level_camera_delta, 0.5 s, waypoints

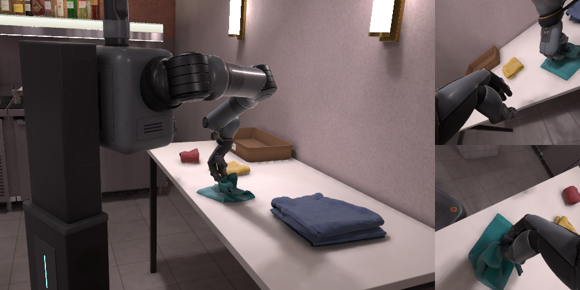R 39 500 1417, 33 88 -34, -62 47 63, 3, tips 17 38 123, 24 57 124, 6 58 125, -13 52 121. L -199 375 1552, 0 100 0, -82 0 -57, 26, tips 17 -26 124, 25 -68 125, 6 -68 125, -14 -68 121. Base. Camera 1367, 1 25 97, 100 -4 0

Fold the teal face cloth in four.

R479512521497500498497t502520491i499489496m500493497r500501500 L500500500500500500499t500500500i500500500m500500500r500500500 B500500500
